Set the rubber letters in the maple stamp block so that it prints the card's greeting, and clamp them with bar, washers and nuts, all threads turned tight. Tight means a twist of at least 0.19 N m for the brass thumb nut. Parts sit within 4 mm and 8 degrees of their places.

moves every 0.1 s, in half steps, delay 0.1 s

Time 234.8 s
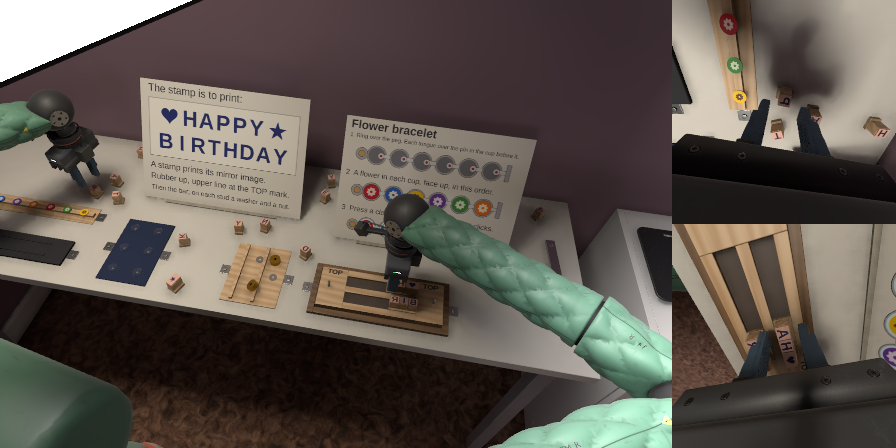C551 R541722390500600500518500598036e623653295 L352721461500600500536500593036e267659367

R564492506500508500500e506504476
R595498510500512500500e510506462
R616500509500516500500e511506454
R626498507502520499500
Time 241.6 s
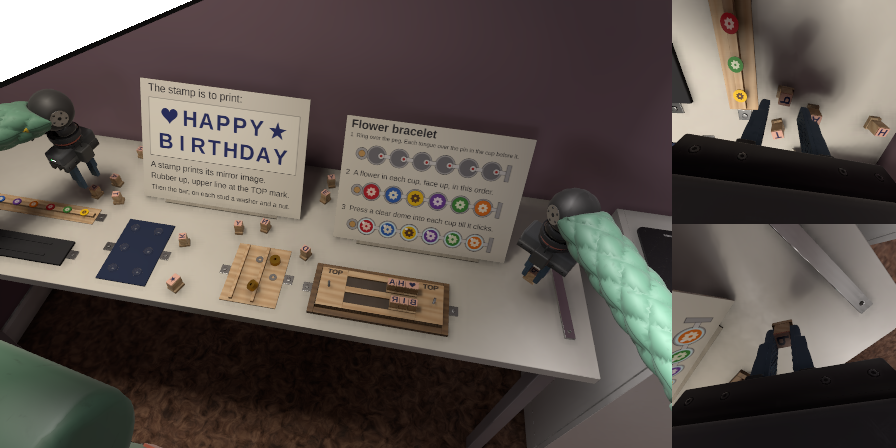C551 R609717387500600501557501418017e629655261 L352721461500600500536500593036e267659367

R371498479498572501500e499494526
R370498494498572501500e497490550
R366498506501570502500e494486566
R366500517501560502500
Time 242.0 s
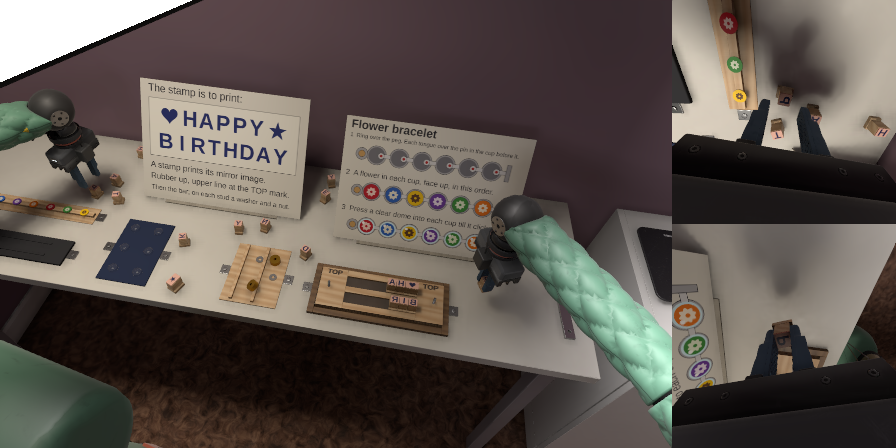C551 R581717385500600500507500400017e628654268 L352721461500600500536500593036e267659367

R370496522500548500500
R371496526500530500500
R373498525501516502500e477482606
R379498519
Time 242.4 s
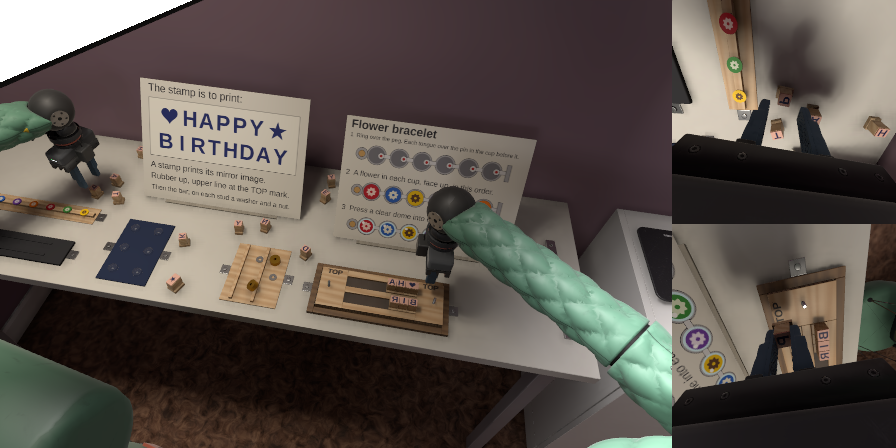C551 R553717391501600500482500402017e625651287 L352721461500600500536500593036e267659367

R389496511
R416502497
R446506488
R475520490
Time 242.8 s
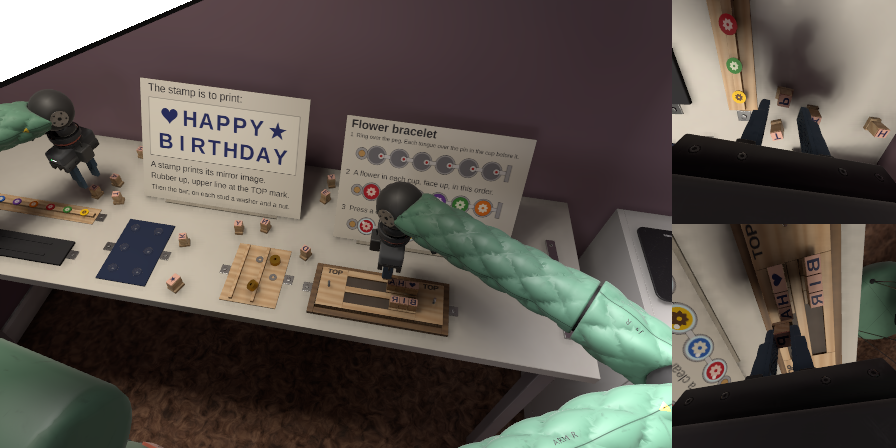C551 R534718391500600500482500402017e622650300 L352721461500600500536500593036e267659367

R493534494
R501536497e495508515
R502526499e496504512
R501510497
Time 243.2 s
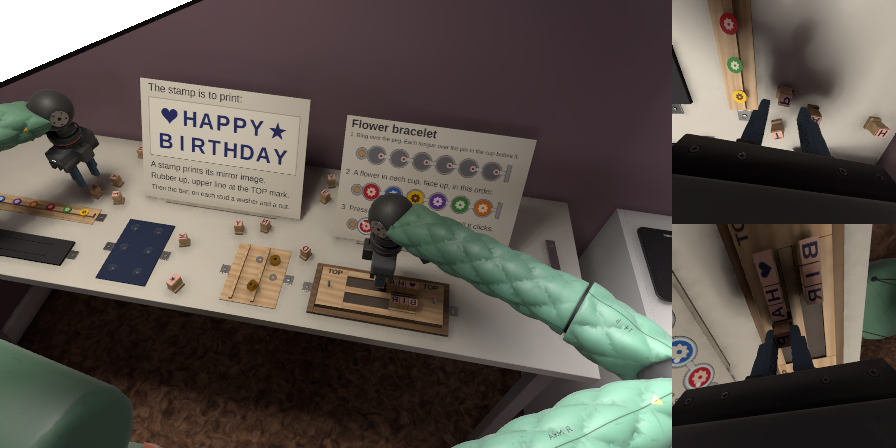C551 R533725391500600500482500402017e621651302 L352721461500600500536500593036e267660367

R501502496
R501498497
hold
hold
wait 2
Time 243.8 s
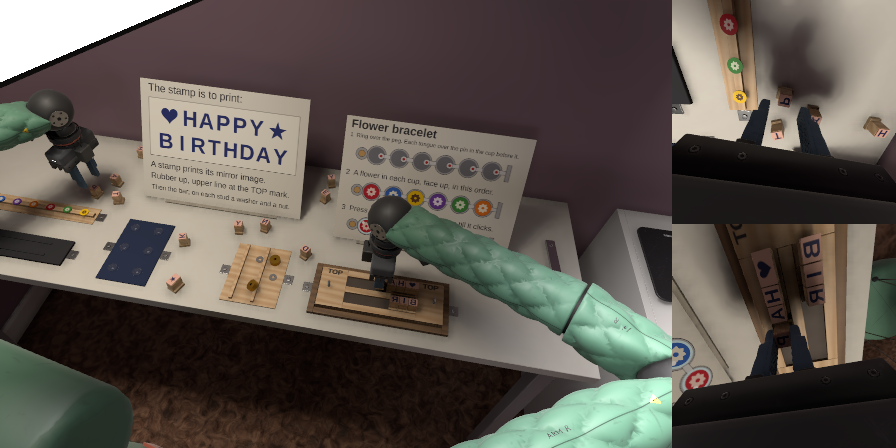C551 R533726391500600500482500402017e621652302 L352721461500600500536500593036e267660367

R504498499
hold
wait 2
R506502498
R509508497
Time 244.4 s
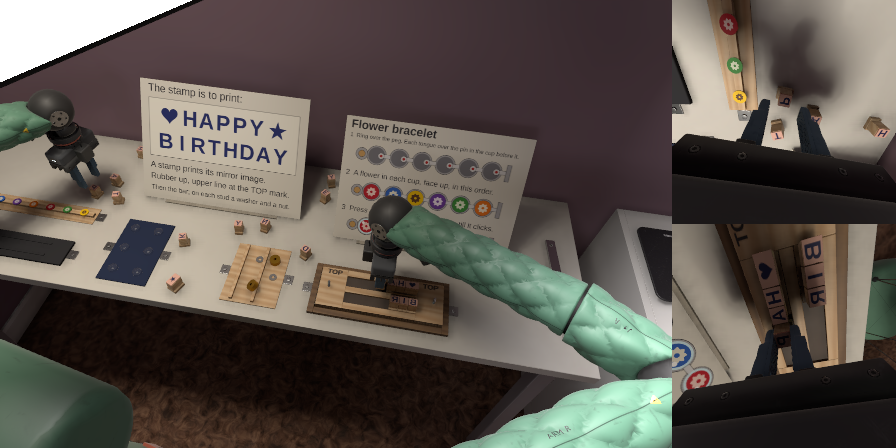C551 R534726391500600500482500402017e621652301 L352721461500600500536500593036e267659367

R507510495
R503510497
R502508499499500498500
R504508501
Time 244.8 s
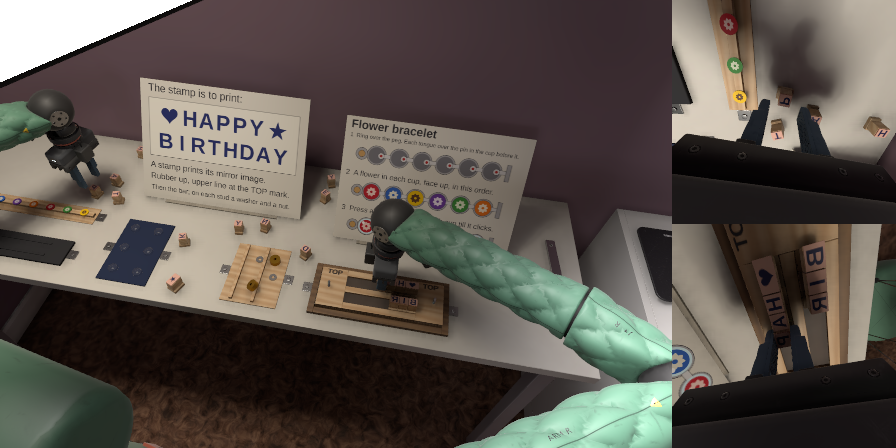C551 R535728391501600500482500402017e622653301 L352721461500600500536500593036e267659367

hold
hold
hold
hold
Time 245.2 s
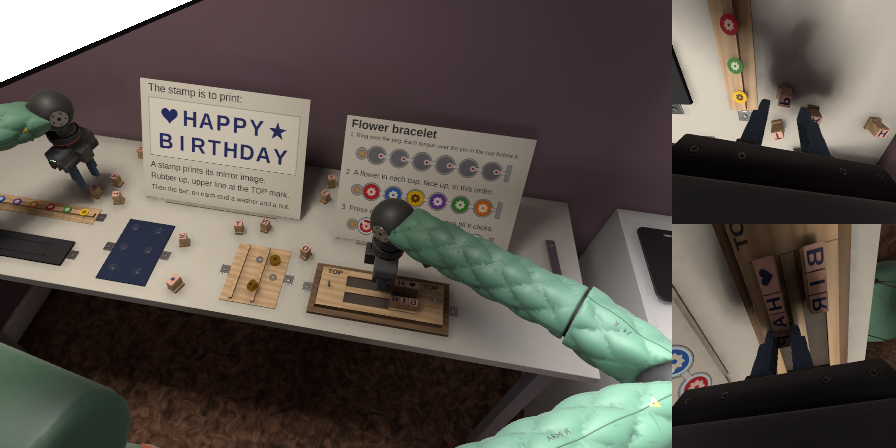C551 R535728391501600500482500402017e621653301 L352721461500600500536500593036e267660367

R501498497
R499490498
R499486498
R499488496
